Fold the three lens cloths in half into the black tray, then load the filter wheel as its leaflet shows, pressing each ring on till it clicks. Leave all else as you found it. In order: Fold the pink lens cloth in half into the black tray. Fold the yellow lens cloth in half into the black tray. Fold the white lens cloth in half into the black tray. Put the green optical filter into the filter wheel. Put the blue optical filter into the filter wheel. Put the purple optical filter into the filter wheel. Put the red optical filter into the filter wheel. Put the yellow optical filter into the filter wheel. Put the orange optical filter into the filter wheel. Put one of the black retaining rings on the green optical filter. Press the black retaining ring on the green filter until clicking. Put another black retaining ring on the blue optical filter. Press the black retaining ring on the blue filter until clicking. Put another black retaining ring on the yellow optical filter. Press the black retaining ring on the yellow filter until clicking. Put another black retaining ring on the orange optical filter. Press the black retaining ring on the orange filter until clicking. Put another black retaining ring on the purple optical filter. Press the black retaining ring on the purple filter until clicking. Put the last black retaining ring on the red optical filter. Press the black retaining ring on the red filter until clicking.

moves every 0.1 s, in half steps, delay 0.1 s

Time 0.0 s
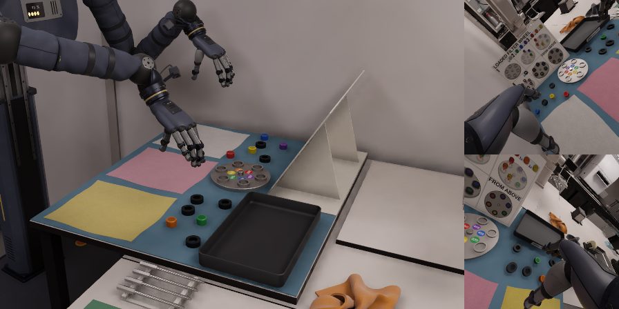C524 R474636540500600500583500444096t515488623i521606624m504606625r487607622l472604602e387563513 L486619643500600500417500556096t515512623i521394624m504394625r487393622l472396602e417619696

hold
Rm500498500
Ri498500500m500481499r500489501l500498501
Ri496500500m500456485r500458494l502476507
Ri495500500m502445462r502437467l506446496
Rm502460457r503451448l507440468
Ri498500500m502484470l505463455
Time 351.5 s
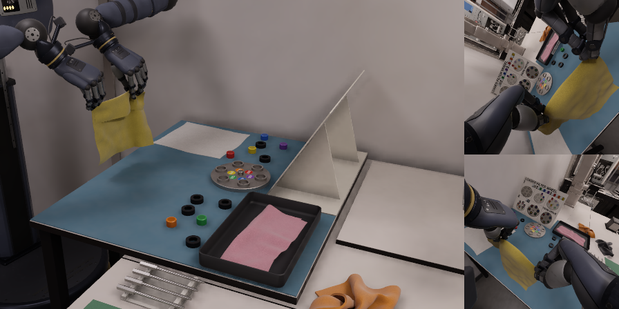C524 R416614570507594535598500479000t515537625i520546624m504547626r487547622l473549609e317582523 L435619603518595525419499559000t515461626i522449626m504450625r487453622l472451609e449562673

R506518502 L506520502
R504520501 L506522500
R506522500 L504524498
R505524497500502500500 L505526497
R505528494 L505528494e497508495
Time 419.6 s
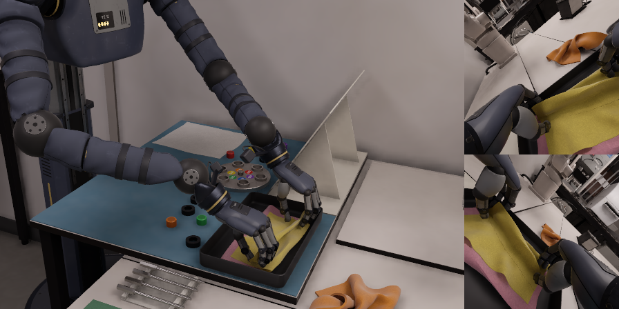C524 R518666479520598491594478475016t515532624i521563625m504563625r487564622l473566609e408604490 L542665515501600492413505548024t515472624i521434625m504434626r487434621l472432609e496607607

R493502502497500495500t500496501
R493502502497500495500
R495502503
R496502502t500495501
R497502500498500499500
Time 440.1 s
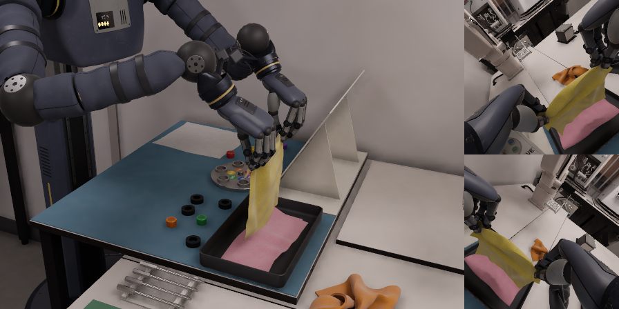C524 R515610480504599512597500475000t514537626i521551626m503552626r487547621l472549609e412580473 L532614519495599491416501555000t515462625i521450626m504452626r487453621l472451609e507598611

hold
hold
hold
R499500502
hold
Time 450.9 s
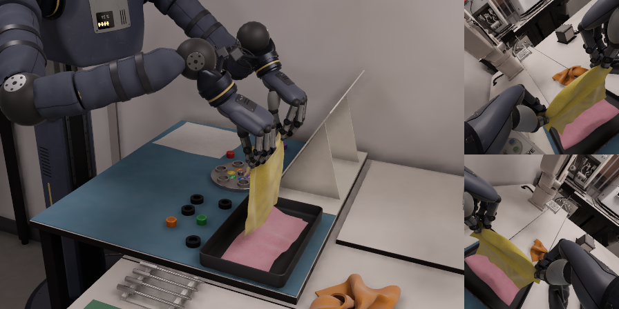C524 R515609480504599512597500475000t514537626i521551626m503552626r487547621l472549609e412580473 L532613519495599491416500555000t515462625i521450626m504452626r487453621l472451609e507598611

B480500500
L495496503 B467500500
B455500500
B446500500
B440500500
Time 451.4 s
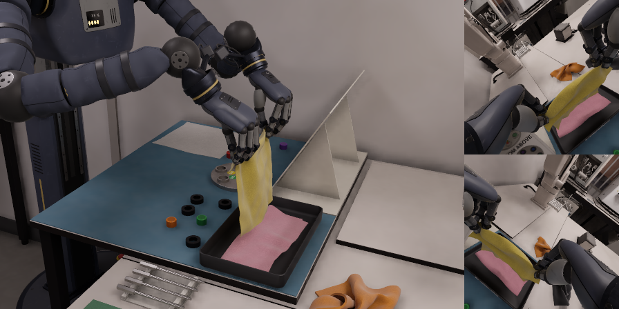C524 R502610488503599512597500475000t514537626i521551626m503552626r487547621l472549609e396580484 L519613527494599491416500555000t515462625i521450626m504452626r487453621l472451609e492598621

B437500500
B435500499
B437500499
B441500500
B449500500
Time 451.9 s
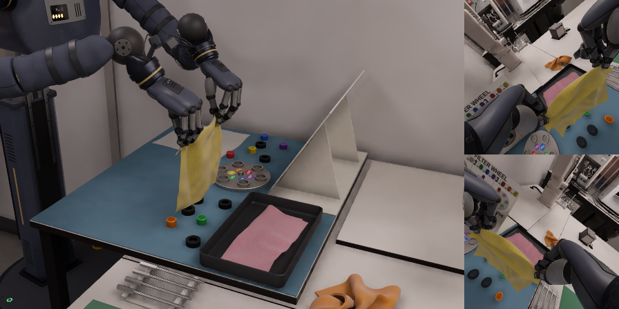C524 R474609507504599512597500475000t514537626i521551626m503552626r487547621l472549609e369580503 L491613546495599491417501555000t515462625i521450626m504452626r487453621l472451609e464598640

B458500500
B469500500
B482500500
hold
hold
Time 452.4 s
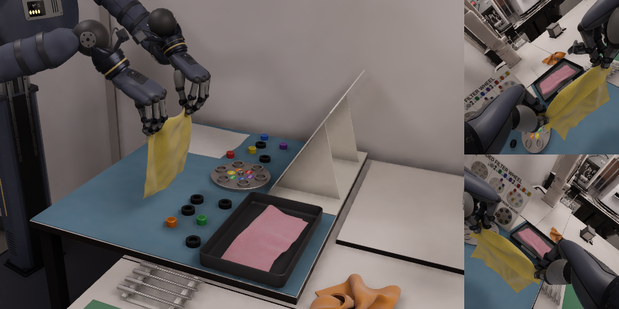C524 R459609517504599512597499475000t514537626i521551626m503552626r487547621l472549609e357580511 L476613556495599491417501555000t515462625i521450626m504452626r487453621l472451609e453598648

hold
hold
hold
hold
hold
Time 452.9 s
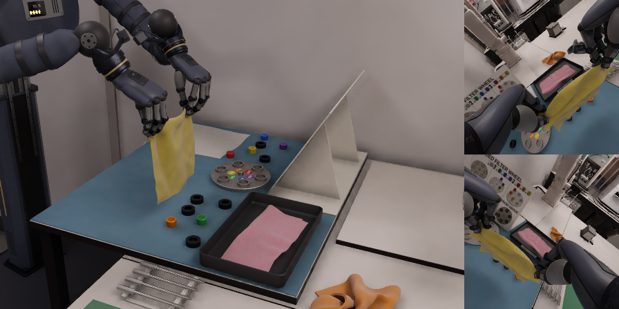C524 R460609517504599512597500475000t514537626i521551626m503552626r487547621l472549609e357580511 L477613556495599491417500555000t515462625i521450626m504452626r487453621l472451609e453598648

hold
hold
hold
hold
hold
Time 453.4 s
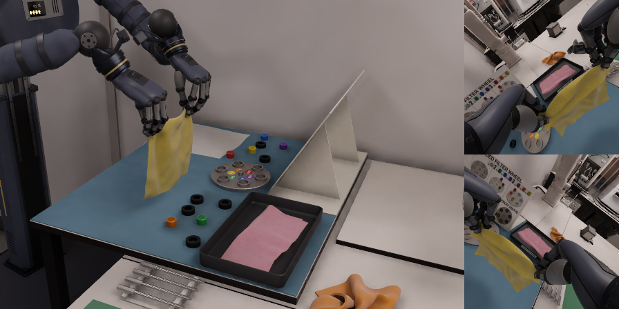C524 R460609517504599512597500475000t514537626i521551626m503552626r487547621l472549609e357580511 L477613556495599491417500555000t515462625i521450626m504452626r487453621l472451609e453598648

hold
hold
hold
hold
hold
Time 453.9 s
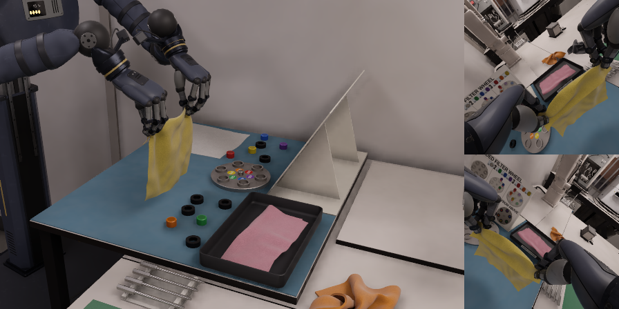C524 R460609517504599512597500475000t514537626i521551626m503552626r487547621l472549609e357580511 L477613556495599491417500555000t515462625i521450626m504452626r487453621l472451609e453598648

hold
hold
hold
hold
hold
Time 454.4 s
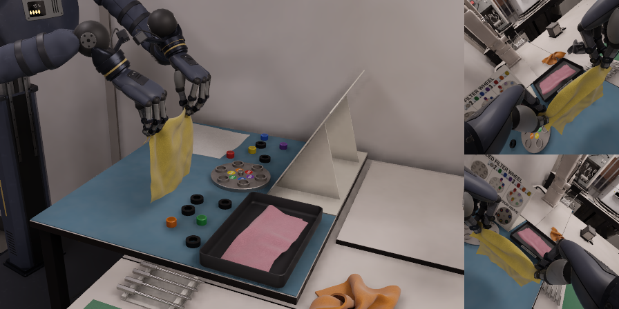C524 R460609517504599512597500475000t514537626i521551626m503552626r487547621l472549609e357580511 L477613556495599491417500555000t515462625i521450626m504452626r487453621l472451609e453598648

hold
hold
hold
hold
hold
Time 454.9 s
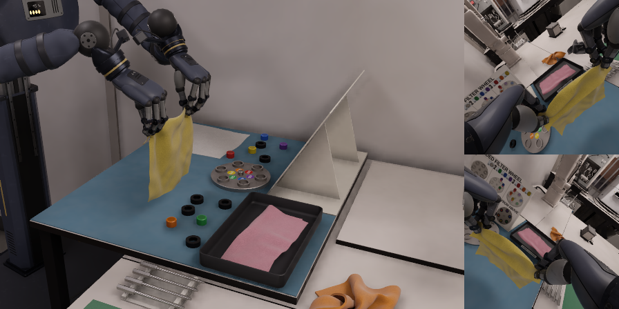C524 R460609517504599512597500475000t514537626i521551626m503552626r487547621l472549609e357580511 L477613556495599491417500555000t515462625i521450626m504452626r487453621l472451609e453598648

hold
hold
hold
hold
hold
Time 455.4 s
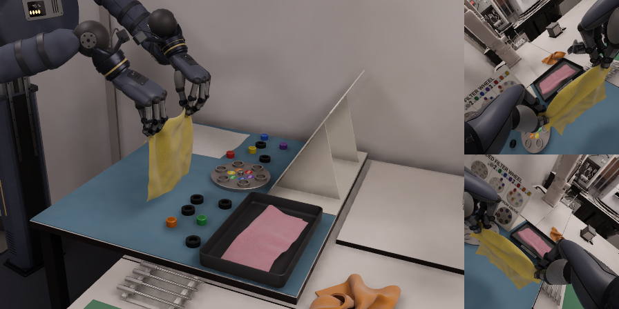C524 R460609517504599512597500475000t514537626i521551626m503552626r487547621l472549609e357580511 L477613556495599491417500555000t515462625i521450626m504452626r487453621l472451609e453598648

hold
hold
hold
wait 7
R500504500 L500504500
R500506500 L500508500
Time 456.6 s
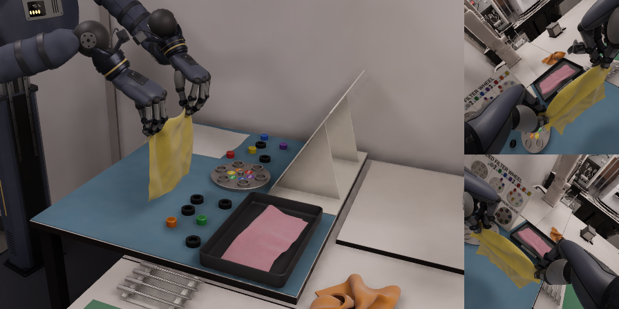C524 R460609517504599512597500475000t514537626i521551626m503552626r487547621l472549609e357580511 L477613556495599491417500555000t515462625i521450626m504452626r487453621l472451609e453598648

R500508500 L499510502
R500508500 L499510502
R499510502 L500510500
R499510502 L500510500
R499510502 L500510500
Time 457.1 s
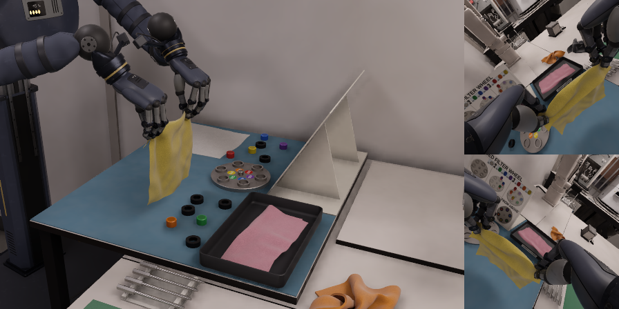C524 R460612517504599512597500475000t514537626i521551626m503552626r487547621l472549609e357582511 L477616556495599491417500555000t515462625i521450626m504452626r487453621l472451609e452599649

R500510500 L499512502
R500510500 L499512502
R499512502 L499512502
R497512500 L499514502500498500500
R497512500 L499516502
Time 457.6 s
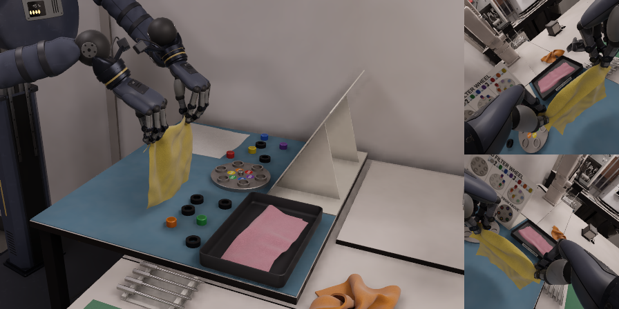C524 R460615517503599512597500475000t514537626i521551626m503552626r487547621l472549609e356583511 L477620556495599491416500555000t515462625i521450626m504452626r487453621l472451609e451600650

R497514500 L497516500
R499516502 L497516500
R499516502 L497518500
R497518503 L496520502
R496520502 L496520502
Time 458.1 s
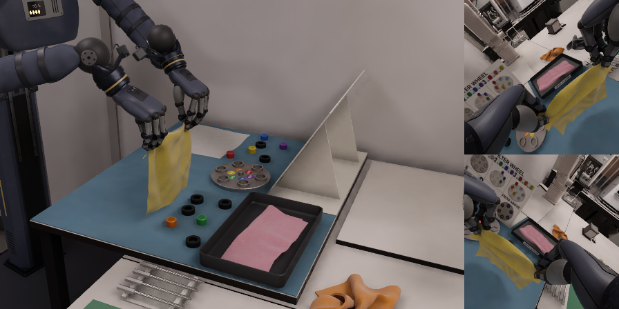C524 R460619517504599512597500475000t514537626i521551626m503552626r487547621l472549609e355585512 L476624556495599491416500554000t515462625i521450626m504452626r487453621l472451609e449602651

R496520502 L496522505
R493520502 L495524503
R492522503 L492524503
R489520504 L488520505
R486516507 L486516507
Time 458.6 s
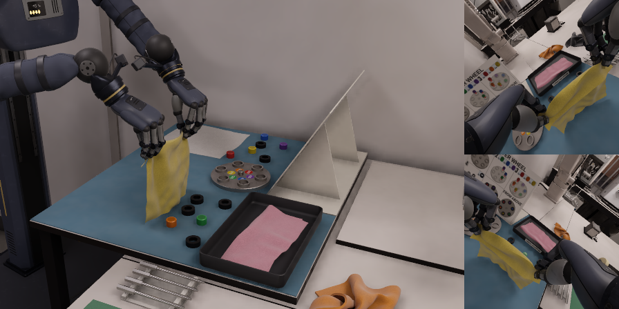C524 R458624518504599512597500475000t514537626i521551626m503552626r487547621l472549609e353587513 L474630557495599491416500554000t515462625i521450626m504452626r487453621l472451609e447605653

R481510510 L481510510
R474506512 L477506511
R471502512 L471504512
R467504513 L467504513
R468506512499500502500 L467506513
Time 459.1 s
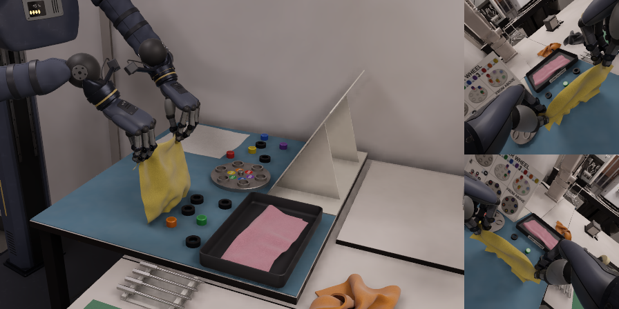C524 R451627521504599512597499475000t514537626i521551626m503552626r487547621l472549609e346589512 L467632560495599491416500554000t515462625i521450626m504452626r487453621l472451609e445608656

R470508513 L470506513
R473512513 L471512512e494508513
R474516512 L475516510
R475522510 L475522510
R475526510 L475526510
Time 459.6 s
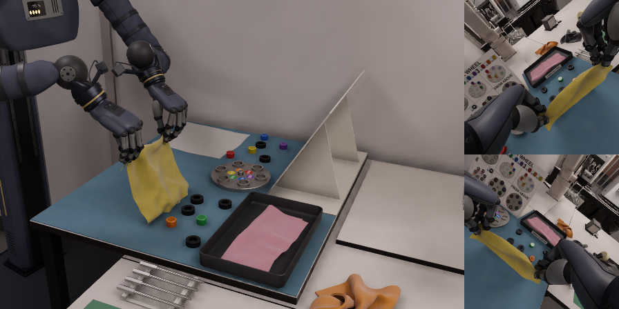C524 R444630524503599511597500475000t514537626i521551626m503552626r487547621l472549609e339590512 L461635563495599491416501554000t515462625i521450626m504452626r487453621l472451609e442611659

R477528511 L477528511
R478528510 L478528510
R478526510 L478528510
R475526510 L475528510
R475526510 L475526510
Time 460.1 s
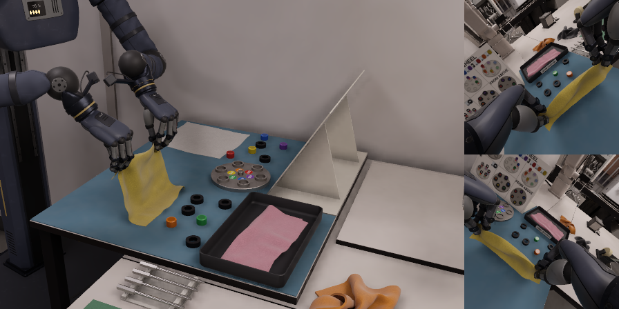C524 R438637526503599511597500475000t514537626i521551626m503552626r487547621l472549609e333592513 L454643566495599491416500554000t515462625i521450626m504452626r487453621l472451609e438614663

R475526510 L475524510
R478526510 L478524510
R478524510e479500500 L477524511
R478524510 L478524510
R476524509 L478522510
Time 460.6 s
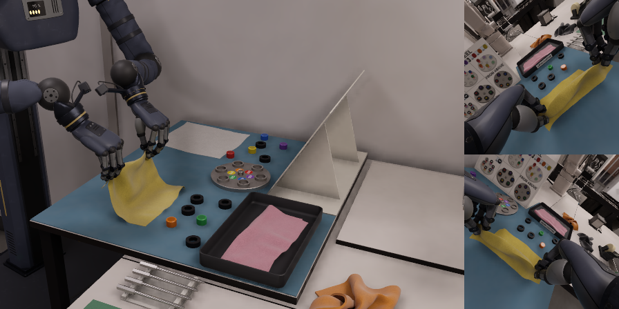C524 R432644529503599511597500475000t514537626i521551626m503552626r487547621l472549609e327593513 L448649568495599491416500554000t515462625i521450626m504452626r487453621l472451609e434617666

R478524510 L479522508
R479522508 L479520508
R479520508 L479520508
R479520508 L481520507e494504510
R481520510 L482520508
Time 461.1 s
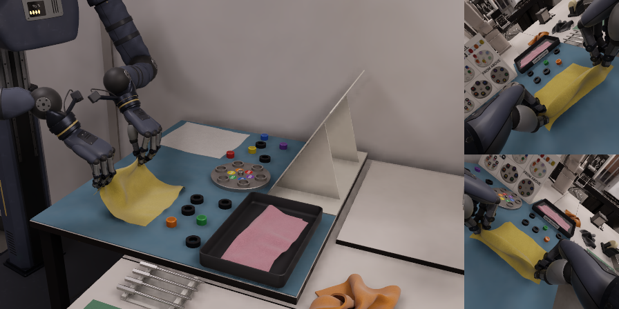C524 R426650531503599511597500475000t514537626i521551626m503552626r487547621l472549609e322594515 L443655570495599491416500554000t515462625i521450626m504452626r487453621l472451609e431619669

R481520510 L485516508
R482518508 L485514508
R483518507 L486512507
R483518507 L488512505
R483518507 L492510503
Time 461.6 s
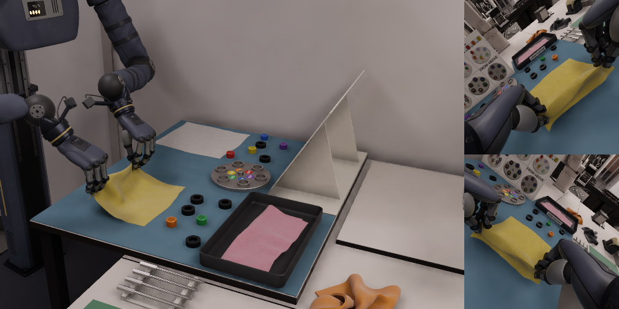C524 R421655533503599512597500475000t514538626i521551626m503552626r487547621l472549609e318595516 L439659572495599491416500554000t515462625i521450626m504452626r487453621l472451609e428620671

R485516505 L492508503
R485514505 L492506503
R486514507 L493504502
R489514506 L495504503
R492514503 L496506502
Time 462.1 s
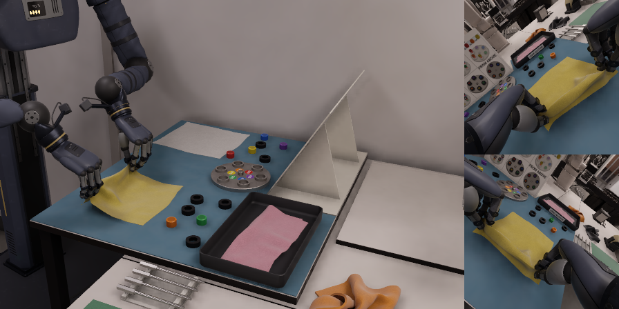C524 R417659535503599512597500475000t514538626i521551626m503552626r487547621l472549609e315596517 L437661573495599491416500554000t515462625i521450626m504452626r487453621l472451609e427621672

R496512502 L499506502
R499512502 L500506500
R499512502 L500506500
R500512500 L500508500
R502512501 L501510498
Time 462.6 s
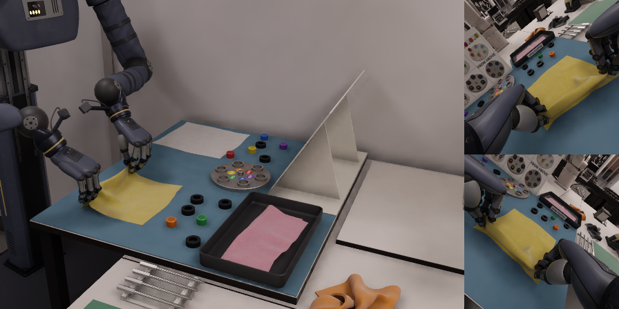C524 R416663535503599512597500475000t514537626i521551626m503552626r487547621l472549609e314597518 L436663573495599491416500554000t515462625i521450626m504452626r487453621l472451609e426621672

R503510500 L503510500
R501510498 L504510498
R503510497 L504510498
R504510498 L504508498
R504508498 L504510498m500505498
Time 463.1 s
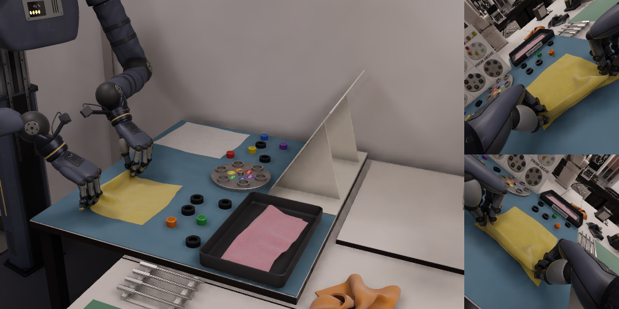C524 R417666535503599512597500475000t514537626i521551626m503552626r487547621l472549609e315598519 L437665573495599491416500554000t515462625i521450626m504452626r487453621l472451609e426621672

R506508500m501495498 L506510500
hold
hold
R498502499 L502504501
hold
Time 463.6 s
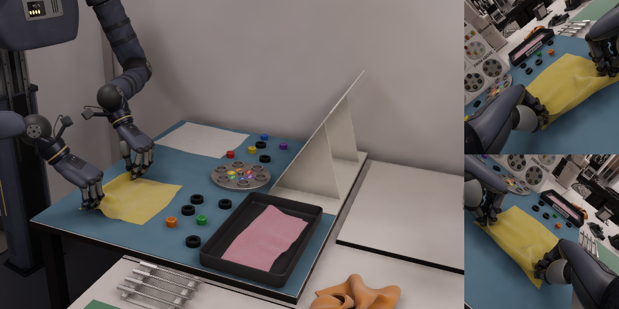C524 R418667535503599512597500475000t514537626i521551626m503552626r487547621l472549609e316599519 L438667572495599491416500554000t515462625i521450626m503452626r487453621l472451609e426621671

hold
hold
hold
hold
R500500500498500499500 L499502502498500499500
R499500502497500495500 L499502502498498496500
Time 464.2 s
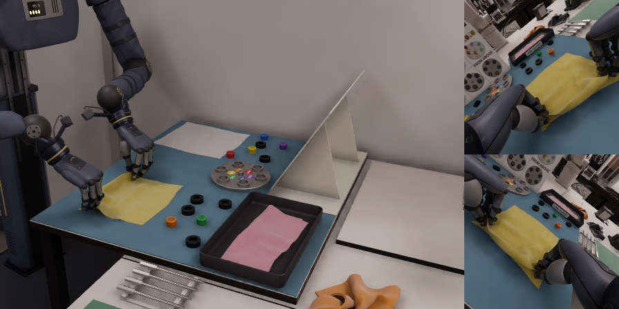C524 R418667535503599511597500475000t514537626i521551626m503552626r487547621l472549609e316599520 L438667572495599491416501554000t515462625i521450626m503452626r487453621l472451609e426621672

R499502502494500492500 L499502502498498490500
R497502503492498491500 L499502502498498487500
R497502503492498488500 L499502502496498486500
R497502500492500488500 L499502502496498489500
R499502502494500492500 L499502502498500490500
